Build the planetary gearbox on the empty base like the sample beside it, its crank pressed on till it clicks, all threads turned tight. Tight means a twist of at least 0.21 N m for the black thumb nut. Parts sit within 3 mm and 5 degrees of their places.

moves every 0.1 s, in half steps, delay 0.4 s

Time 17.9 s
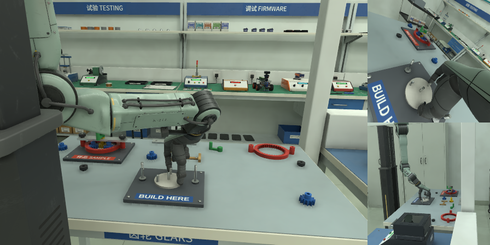C517 R498594430497600498460501592047t519511649i519600650m508555576r486552567e441523367

Ri500501500m500500507r500499506
R500496500t500499500i500501500m500500507r501499506
R500488500m500499506r501498505
R498478499i500501500m500499505r500498505
R500466500r500499503
R500464500
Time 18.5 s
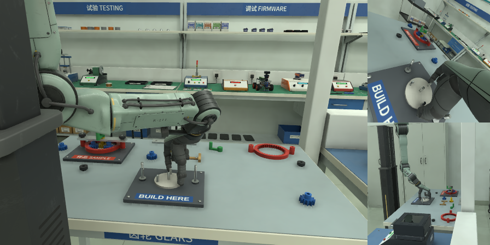C517 R498594430497600498460501592052t519508649i519604650m508554584r486550575e441523367

R500474500
R500486500
hold
R502498501
hold
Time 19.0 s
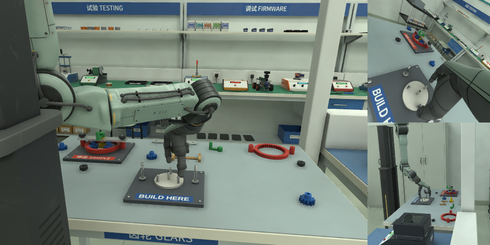C517 R498586430497600498460501592053t519507649i519605650m508553589r487549580e440523367

hold
Rt500498500i500503499m500500501
Rt500486499i501517496m499504513r500500507
Rt500468494i504532489m497533540r498512533
Rt500457483i507540482m497571542r496557554
Rt497464479i507534480m498592524r495598537
Rt499479482r499587513
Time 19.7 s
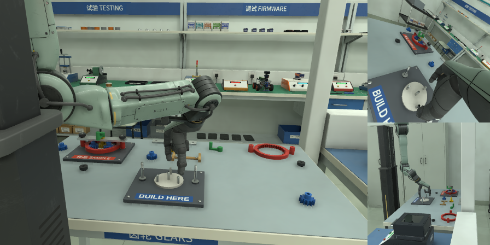C517 R498585430497600498460501592055t519506649i519607649m508553590r487549580e440523367

Rt500490489r501556489
Rm501514494r502521490
Rr501510494
R502492501t501504503i500496504m500499503r500498503
R506478505500502500500t501507507i500493507m500492508r500492508
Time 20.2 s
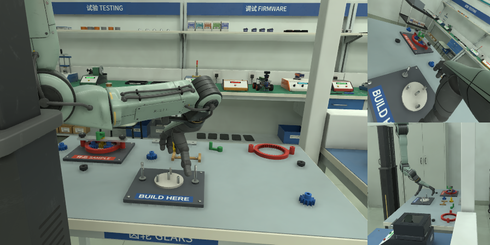C517 R498585430497600498460501592115t518458628i527654627m505646632r483642630e440523367

R523464516500508500500t500510510i500490510m500488511r500488511
R545450531500514500500t500511509i500489510m500489509r500489509
R563442544502518501500t500506505i500494505m500495504r500495504
R571440550502522501500t500502501i500494504m500496502r500497503
R573442551501522498500
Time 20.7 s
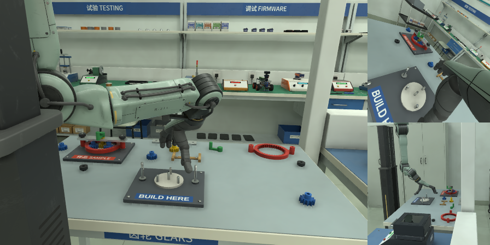C517 R499582431497600498461501592115t520461630i527650631m505649634r484649629e441523368

R572442553501522498500t500500499i500497502
R572442553501524498500t500501501
R573444551501524498500r500499500
R573446551501522498500
R575446552503522499500t500503501
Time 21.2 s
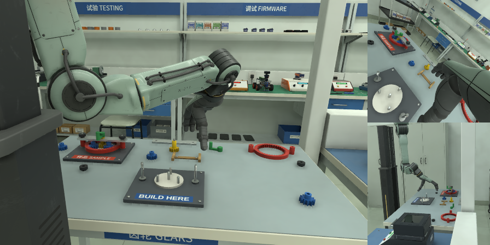C517 R518566443497600499479500598115t519468637i527640640m505640641r484641637e457521376

R575444552501524498500t500501500i500499501
R575444552501524498500t500505502i500497502m500498501
R575446552502522496500t500501500i500499500m500501500
R575448552502522496500i500501499m500501500
R574448554501524498500t500499500m500501500
